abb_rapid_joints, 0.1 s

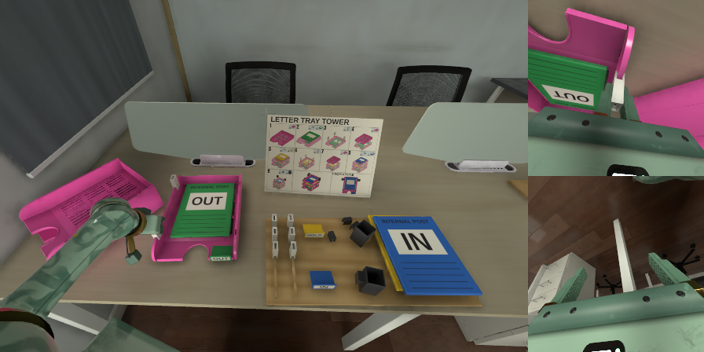R joints -45 -3 19 123 39 -59 -8, 169 -326 725, 41 0 -91, -2 100 -1, 110. L joints -17 36 15 115 53 -86 51, 361 467 823, 41 16 -90, -36 93 0, 15. Torso joints 363. Base. Head 20 44. Camera 134 28 1403, 68 25 -69, 34 -94 0
T_ROB_R: MoveAbsJ [-45.2,-2.8,19.0,122.6,39.1,-58.9,-8.2], vmax, fine, tool0;
T_ROB_R: g_MoveTo 110.0;
T_ROB_L: MoveAbsJ [-16.7,35.9,15.2,114.7,53.1,-86.3,50.5], vmax, fine, tool0;
T_ROB_L: g_MoveTo 14.7;
Set_torso [362.6];
Set_base [0.0,0.0,0.0];
Set_head [20.0,44.0];

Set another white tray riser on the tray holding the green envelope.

T_ROB_R: MoveAbsJ [-45.1,-2.8,19.0,122.7,39.0,-59.0,-8.1], vmax, fine, tool0;
T_ROB_L: MoveAbsJ [-16.5,35.6,14.8,113.8,52.3,-85.2,49.9], vmax, fine, tool0;
T_ROB_L: g_MoveTo 0.0;
Set_head [19.9,44.1];
